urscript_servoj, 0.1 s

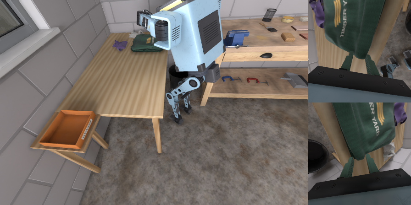R joints 105 72 -99 134 -129 46 -51, 452 -225 891, 50 37 -78, 62 47 62, 37. L joints 114 -16 -106 113 -107 113 75, 309 -38 889, 49 37 -79, -63 -47 -61, 37. Torso joints 416. Base. Camera -499 877 1481, 48 -41 -77, -72 -69 -8
servoj([1.8393, 1.2498, -1.7229, 2.3376, -2.2501, 0.8111, -0.8988]) # right
rq_move(170) # right
servoj([1.9836, -0.2740, -1.8517, 1.9642, -1.8694, 1.9766, 1.3169]) # left
rq_move(170) # left
set_torso([0.416])
set_base([0.000, 0.000, 0.0000])

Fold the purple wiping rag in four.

servoj([1.9509, 1.2165, -1.6974, 2.3403, -2.0338, 0.9777, -0.9683]) # right
rq_move(163) # right
servoj([2.0642, -0.2249, -1.7729, 2.0121, -1.7703, 1.8930, 1.3026]) # left
rq_move(163) # left
set_torso([0.415])
set_base([0.000, 0.000, 0.0003])
